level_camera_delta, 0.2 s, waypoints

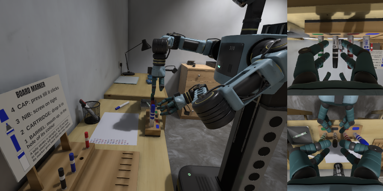R 79 236 721, 0 100 0, -4 0 -100, 16, tips 19 -16 109, 19 16 109, -19 22 131, -19 -23 131. L 108 331 718, -86 50 10, -11 1 -99, 30, tips 19 23 131, 19 -23 131, -19 -22 131, -19 23 131. Base. Camera 415, 2 34 94, 100 -4 0

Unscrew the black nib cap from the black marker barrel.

R500515500500500500501t500500500i500500500m500500500r500500500 L485506502499500500499i500500501m500499500r500501500 B500500500
